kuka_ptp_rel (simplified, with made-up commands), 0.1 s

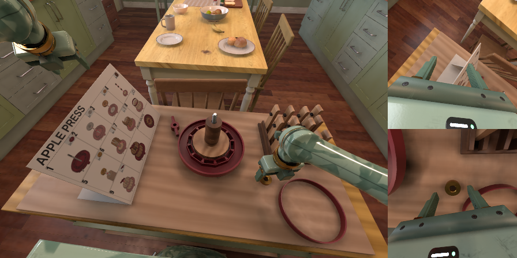R joints 50 48 -65 113 91 -107 77, 410 -225 51, 0 1 -100, 25 -97 -1, 69. L joints 95 70 -74 109 94 -103 94, 557 424 334, 52 24 -82, 43 -90 1, 72. Torso joints 288. Base. Head 7 52. Camera 161 9 596, 62 7 -78, 12 -99 0

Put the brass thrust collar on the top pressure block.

R: PTP_REL {A1 -0.66, A2 -0.39, A3 -0.05, A4 -1.03, A5 -1.17, A6 1.02, A7 -1.02}
